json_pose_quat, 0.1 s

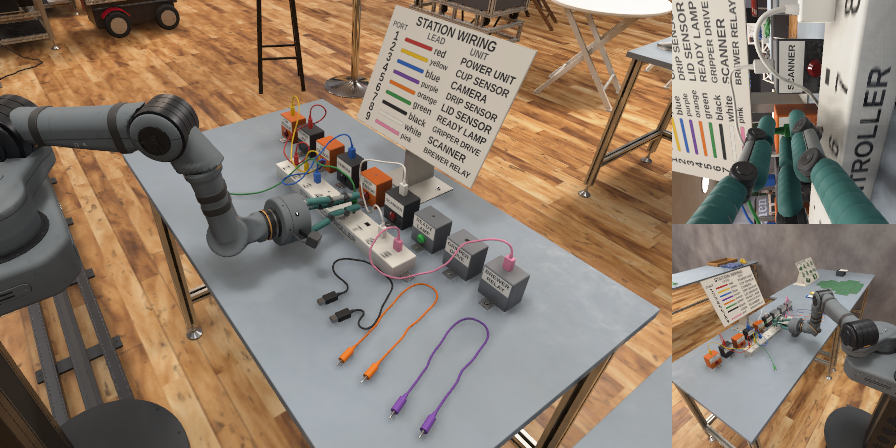R 702 -99 75, 99 0 -12, -9 -69 -72, 17. Base. Camera 180 -791 694, 45 65 -62, 82 -57 0
{"arm": {"position": [0.702, -0.099, 0.075], "rotation": [0.263, -0.688, 0.297, -0.608], "gripper": 0.017}, "base": [0.000, 0.000, 0.000]}

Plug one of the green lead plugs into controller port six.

{"arm": {"position": [0.702, -0.099, 0.069], "gripper": 0.000}}
